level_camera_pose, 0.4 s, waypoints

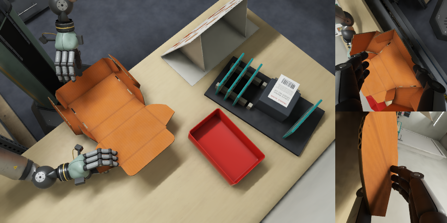R -189 939 174, 97 1 24, -8 -93 35, 0, tips 0 -9 145, 23 6 146, 0 6 146, -23 6 146. L -353 896 498, 0 77 -64, 6 64 77, 103, tips 0 61 145, 23 -59 147, 0 -59 147, -23 -60 147. Base. Camera 1838, 0 94 35, 100 1 0
R453735294597501524492407535000t500500500i500500500m500500500r500500500 L412724375500577436506564577103t500500500i500500500m500500500r500500500 B500500500

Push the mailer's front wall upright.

R453735293597501524492407535000t500517491i500491496m500492497r500492497 L397724363507576436502564577110t500505499i500496500m500496500r500496499
